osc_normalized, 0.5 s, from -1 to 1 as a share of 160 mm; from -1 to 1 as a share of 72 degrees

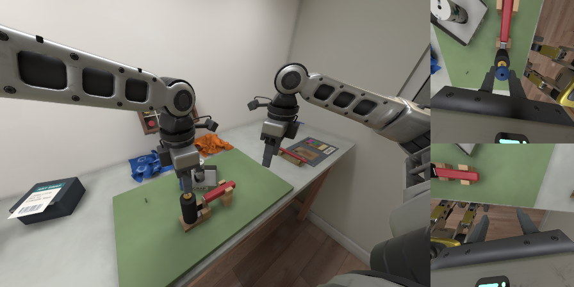R 336 -351 1021, 0 0 -100, 41 -91 0, 60. L 378 -104 1001, 0 0 -100, -100 5 0, 28. Base. Camera 119 -44 1268, 75 -42 -51, -49 -87 0

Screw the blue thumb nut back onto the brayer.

[0.000, 0.000, 0.000, 0.000, 0.000, 0.000, -0.09, 0.001, -0.001, -0.079, 0.000, 0.000, 0.000, 0.60, 0.000, 0.000, 0.000]
